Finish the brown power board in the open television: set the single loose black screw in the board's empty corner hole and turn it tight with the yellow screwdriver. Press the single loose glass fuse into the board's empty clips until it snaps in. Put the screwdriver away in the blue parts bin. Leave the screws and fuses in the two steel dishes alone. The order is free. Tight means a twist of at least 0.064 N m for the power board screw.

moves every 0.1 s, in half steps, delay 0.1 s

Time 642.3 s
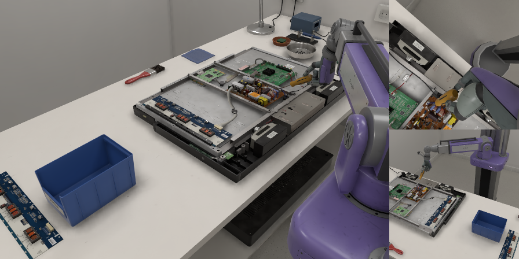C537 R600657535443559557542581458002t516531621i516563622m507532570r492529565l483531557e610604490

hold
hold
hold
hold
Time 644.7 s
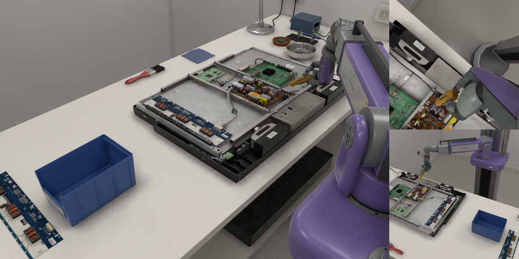C537 R599657535443559557542581458002t516531621i516563622m507532570r492529565l483531557e609605491

R498498500
hold
hold
hold
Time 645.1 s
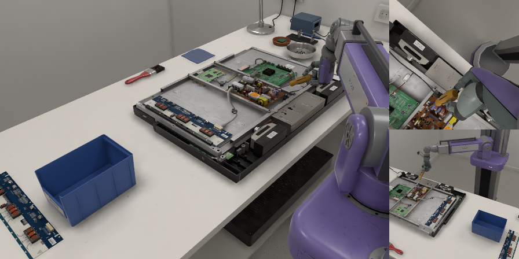C537 R599657535443559557542581458002t516531621i516563622m507532570r492529565l483531557e609604491

hold
hold
hold
R502498498
R502496498
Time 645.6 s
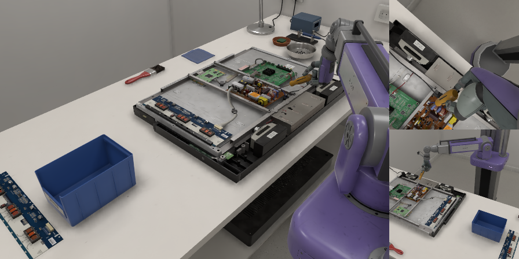C537 R599657535443559557542581458002t516531621i516563622m507532570r492529565l483531557e609604491

R502496500
R500496500
R500496500
R498498502
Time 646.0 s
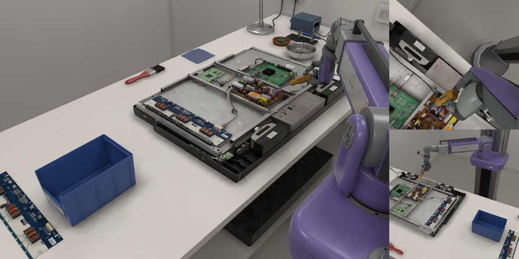C537 R599656535443559557542581458002t516531621i516563622m507532570r492529565l483531557e610604491

R498498502
R498498502
hold
hold
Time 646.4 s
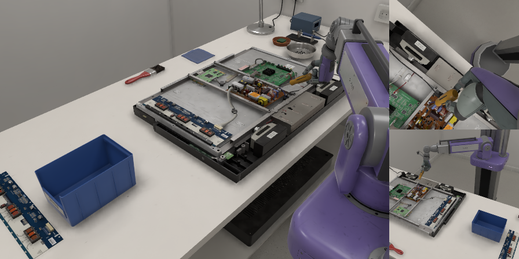C537 R599656536443559557542581458002t516531621i516563622m507532570r492529565l483531557e609604492

Rt502530486i506465485
hold
hold
hold
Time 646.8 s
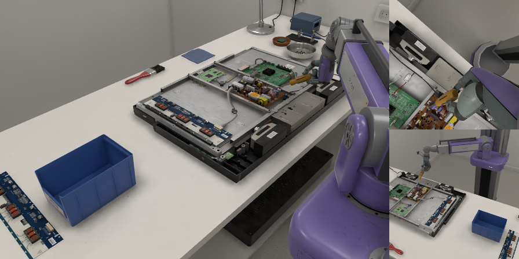C537 R599656536443559557542581458002t515531621i516563622m507532570r492529565l483531557e609604492

hold
hold
hold
hold
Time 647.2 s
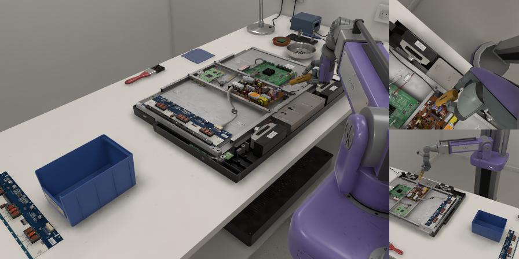C537 R599656536443559557542581458002t515531621i516563622m507532570r492529565l483531557e609604492

hold
hold
R500498498
R499500496
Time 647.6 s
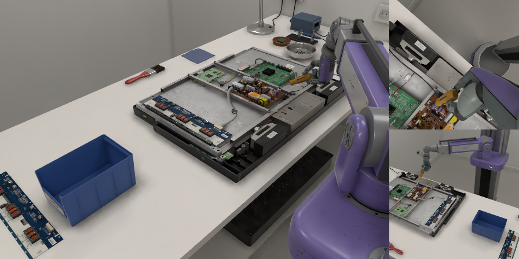C537 R599656536443559557542581458002t515531621i516563622m507532570r492529565l483531557e609604492

Rt504530486
R500500498
R498500500
R496500501
R497498503
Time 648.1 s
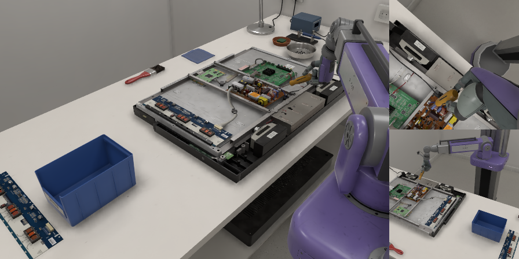C537 R599657536443559557542581458002t515531621i516563622m507532570r492529565l483531557e609604491

R498498502
hold
hold
hold
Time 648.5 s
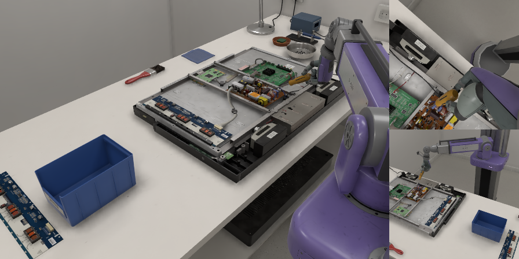C537 R599657536443559557542581458002t515531621i516563622m507532570r492529565l483531557e609604492

hold
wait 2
R498498500
hold
hold
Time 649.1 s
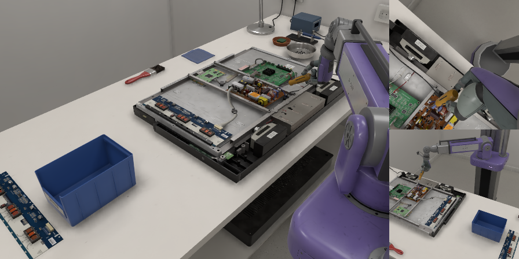C537 R598657537443559557542581458002t515531621i516563622m507532570r492529565l483531557e609604492

R500500502
hold
hold
Rt505530486
hold
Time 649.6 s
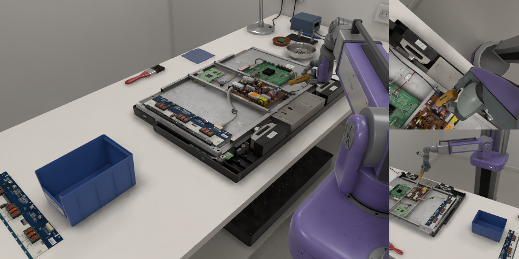C537 R599657537443559557542581458002t515531621i516563622m507532570r492529565l483531557e609604492

hold
hold
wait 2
R502496498
R503492495
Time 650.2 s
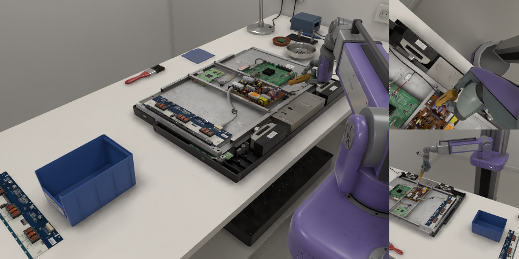C537 R599657537443559557542581458002t516531622i516563622m507532570r492529565l483531557e609604492

R503484495
R502480498498500498500
R497480505494500493500
R492480512492500490500
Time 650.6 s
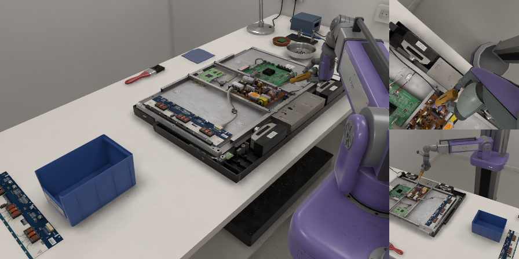C537 R599654536444561557543580457002t516531622i516563622m507532570r492529565l483531557e608601493

R489480515489500488500
R489480515490500490500
R491480514490500490500
R491480514490502490500
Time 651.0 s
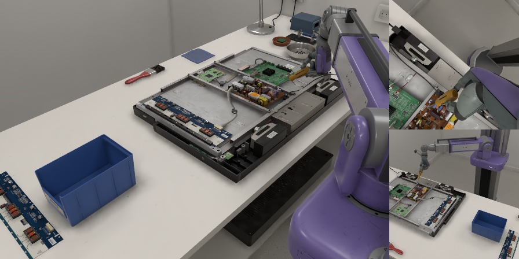C537 R597650539449569552549572451002t516531622i516563622m507532570r492529565l483531557e603596500

R490484512492500490500
R492486510492500491500
R495488507495500495500
R497492505497500497500
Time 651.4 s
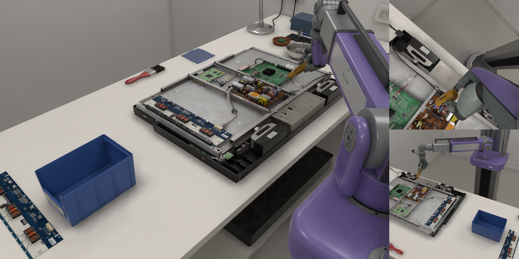C537 R596647542455576547553565447002t516531622i516563622m507532570r492529565l483531557e599593506

R498496502
hold
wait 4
R500500498
R499502496
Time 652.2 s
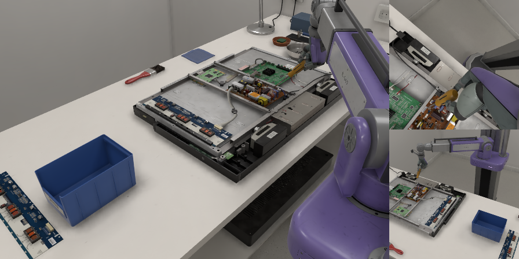C537 R596647542455576547554564446002t516531622i516563622m507532570r492529565l483531557e599593506

R499504496
R500506498
R500506498
R500504498t502531486
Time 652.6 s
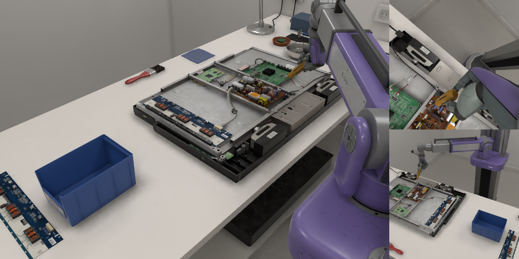C537 R595648542455576547554564446002t516531622i516563622m507532570r492529565l483531557e599594506

R500504498
hold
hold
hold
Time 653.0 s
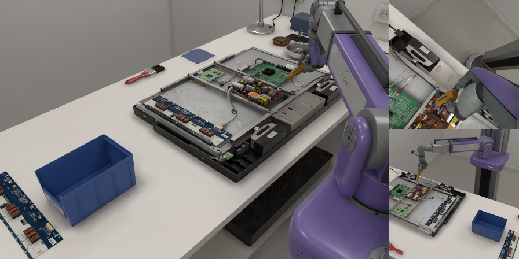C537 R595649542455576547554564446002t515530622i516563622m507532570r492529565l483531557e599594506

Rt504531485
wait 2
R502498500
R502498502
hold
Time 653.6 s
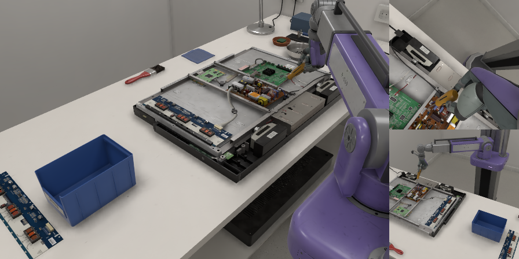C537 R596649542455576547554564446002t515530622i516563622m507532570r492529565l483531557e599594506

R500498502
R498498500
hold
R498500498
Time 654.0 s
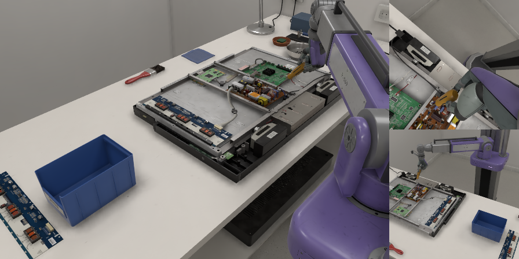C537 R595649543455576547554564446002t515530622i516563622m507532570r492529565l483531557e599594507

R498500498
hold
hold
Rt505532485
hold
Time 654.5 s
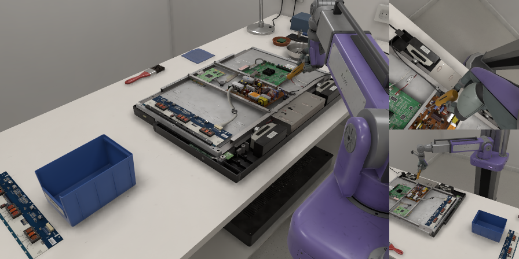C537 R595649543455576547554564446002t515530622i516563622m507532570r492529565l483531557e598595507

hold
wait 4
R498496500
hold
R498498500
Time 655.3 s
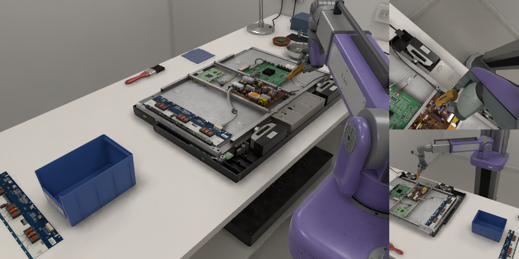C537 R595649543455576547554564446002t516530622i516563622m507532570r492529565l483531557e598594507

R498498500
R496498501
hold
R498498500
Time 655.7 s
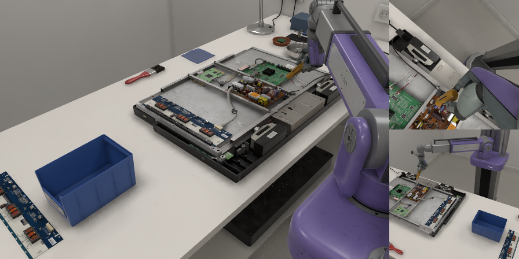C537 R594649543455576547554564446002t516530622i516563622m507532570r492529565l483531557e598594507

R498498500
R498498500
R498498500
R498498500
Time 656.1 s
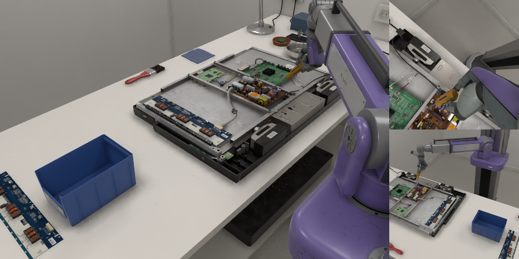C537 R594649544455576547554564446002t516530622i516563622m507532570r492529565l483531557e597594508

hold
hold
hold
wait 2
R502496498
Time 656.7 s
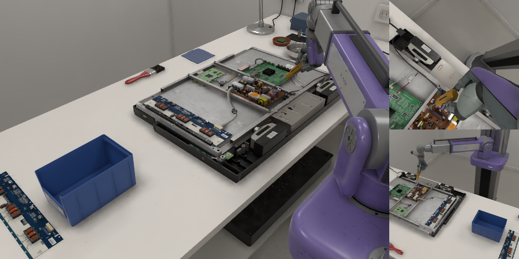C537 R594649544455576547554564446002t516530622i516563622m507532570r492529565l483531557e597594508

R503492495
R503488493
R500486492
R494490491
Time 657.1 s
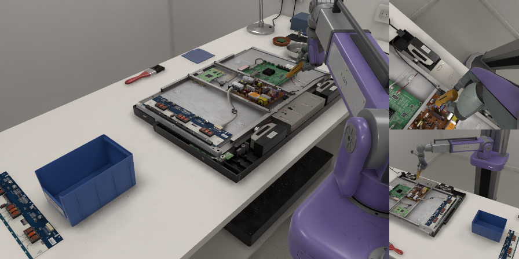C537 R594647543455576547554564446002t516530622i516563622m507532570r492529565l483531557e598593507

R490494490
R487498488
R487498488
R488500492
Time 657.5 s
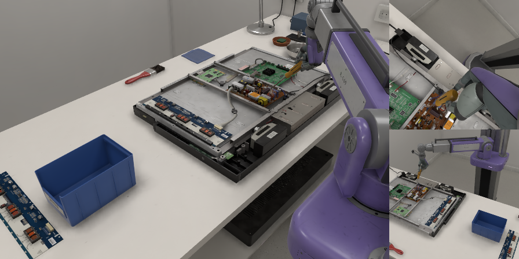C537 R591647540456576547554564446002t516530622i516563622m507532570r492529565l483531557e596592505

R491502496
R494504499
R496504499
hold
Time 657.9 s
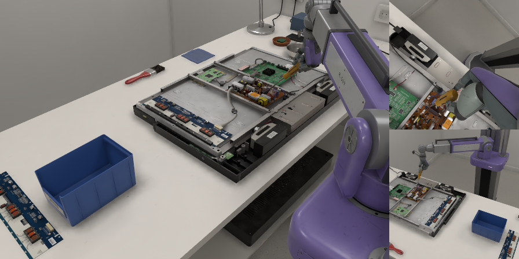C537 R590648540455576547554564446002t516530622i516563622m507532570r492529565l483531557e594593504

hold
R502498500
hold
hold
hold
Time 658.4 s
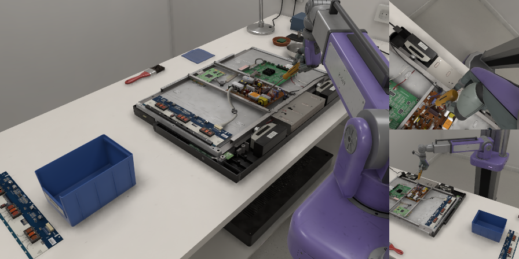C537 R590648540455576547554564446002t516530622i516563622m507532570r492529565l483531557e594593504

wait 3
R500500498
R500502498
hold
R500502500
R500502498
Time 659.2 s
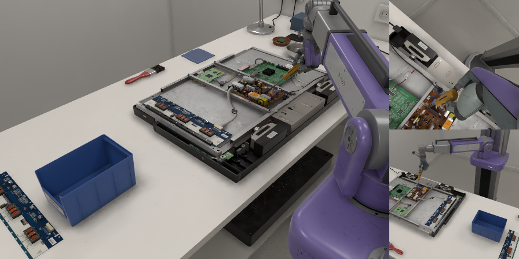C537 R590648540455576547554564446002t516530622i516563622m507532570r492529565l483531557e594594504

R500502498
R500500500
R502500502
R502500502
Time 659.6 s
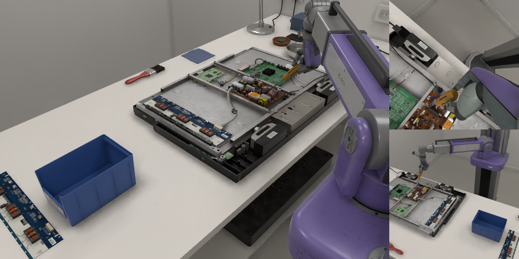C537 R590649541455576547554564446002t516530622i516563622m507532570r492529565l483531557e594594505

R502498502
R502498502
R502498502
R502498502t505532484i506466486
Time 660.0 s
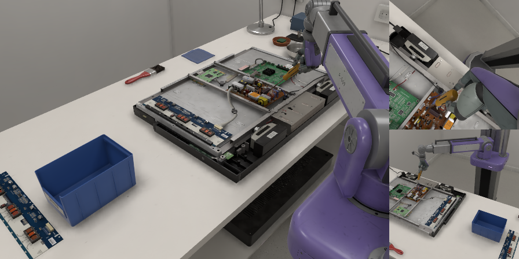C537 R591649541455576547554564446002t516530622i516563622m507532570r492529565l483531557e595595505

R502498502
hold
hold
hold
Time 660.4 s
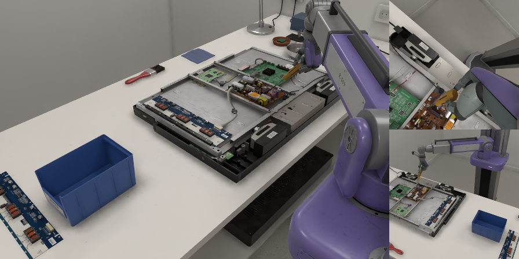C537 R591649542455576547554564446002t516530622i516563622m507532570r492529565l483531557e595594506

hold
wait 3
R502498502
hold
R502498502
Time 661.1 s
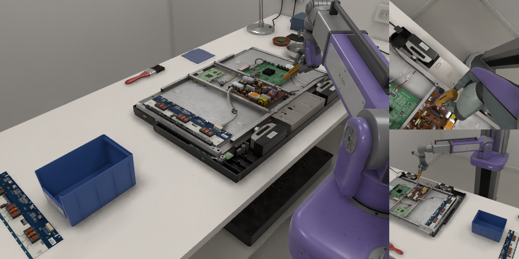C537 R591649542455576547554564446002t517530622i516563622m507532570r492529565l483531557e595594506

R502498502
hold
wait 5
R502500500
hold
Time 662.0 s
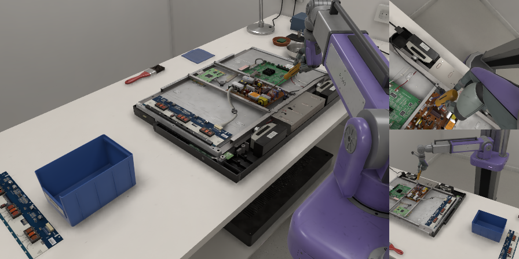C537 R592649542455576547554564446002t517530622i516563622m507532570r492529565l483531557e596595506

R502498500
R500498500
R500498502
hold
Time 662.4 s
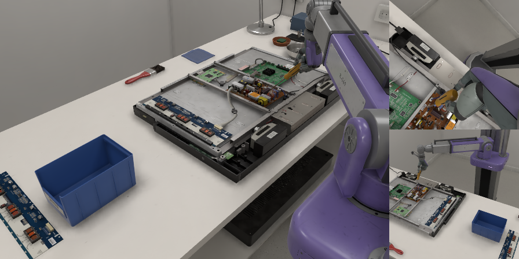C537 R592649543455576547554564446002t517530622i516563622m507532570r492529565l483531557e596595507

Rt503532485
hold
hold
hold
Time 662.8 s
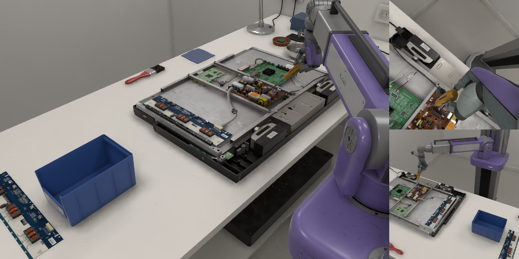C537 R592649543455576547554564446002t516530622i516563622m507532570r492529565l483531557e596595507

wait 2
R501496496
R501494496
R501492496
R503492497
R506494499
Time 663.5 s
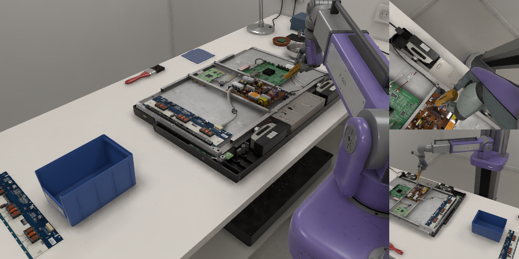C537 R593648542455576547554564446002t516530622i516563622m507532570r492529565l483531557e596594506

R506496501
R504498501
R504498501
R502502502
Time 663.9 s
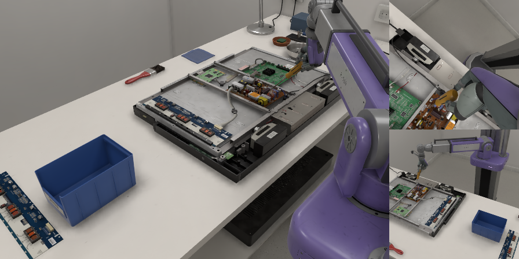C537 R594648543455576546554564446002t516530622i516563622m507532570r492529565l483531557e597593507

R500504502t502532484
hold
R496500501
R496500501
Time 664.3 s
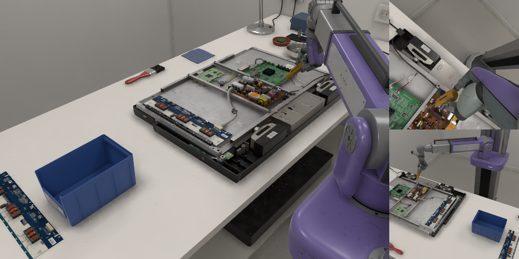C537 R594649543455576547554564446002t515531622i516563622m507532570r492529565l483531557e597594507

R496500501
hold
hold
hold
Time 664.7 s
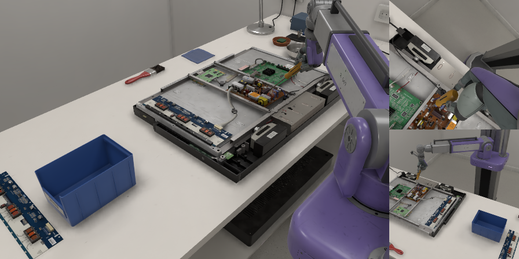C537 R593649544455576547554564446002t515531622i516563622m507532570r492529565l483531557e597594508

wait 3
R500498500
R500498502
R500498502
hold
R498498500
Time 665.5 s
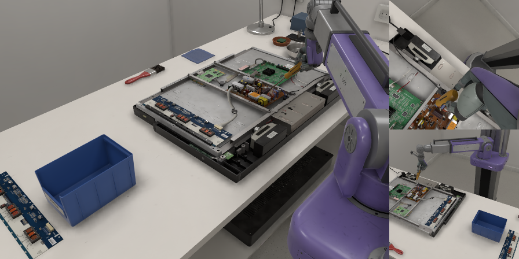C537 R593649544455576547554564446002t515531622i516563622m507532570r492529565l483531557e597594508

hold
R498498502
hold
hold
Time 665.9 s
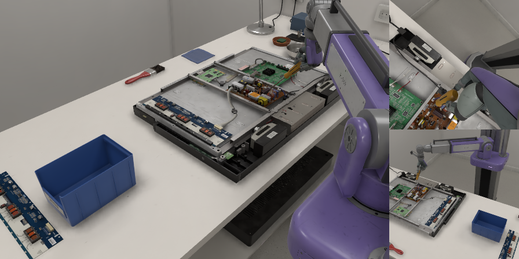C537 R593649545455576547554564446002t515531622i516563622m507532570r492529565l483531557e596594509

hold
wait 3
R504478491
R507458486500498498500
R500450490496492491500
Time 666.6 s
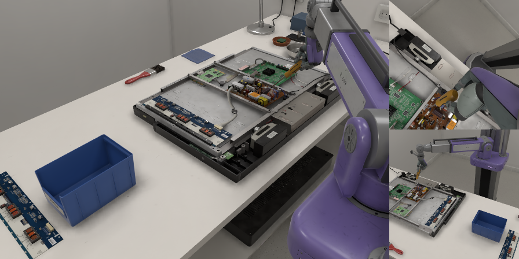C537 R593645543456577546555564446002t515531622i516563622m507532570r492529565l483531557e597591507

R487456497494484483500
R477464505493476477500
R471474508491474475500t505532484
R466478511490474473500
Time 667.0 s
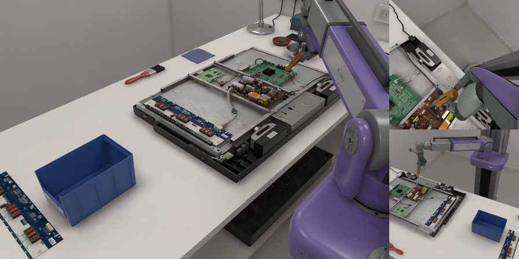C537 R589637544463587533574549454002t515531622i516563622m507532570r492529565l483531557e587584511

R465478509492472473500
R465480509492472473500
R467480509491474475500
R467480509491474475500
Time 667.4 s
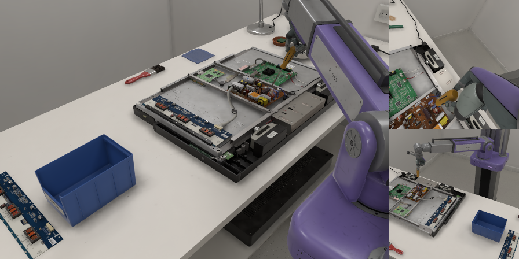C537 R583634545474594522588533466002t516531622i516563622m507532570r492529565l483531557e573582515

R467480509493472475500
R465480509492472473500
R467480507492474473500
R467480507493474475500
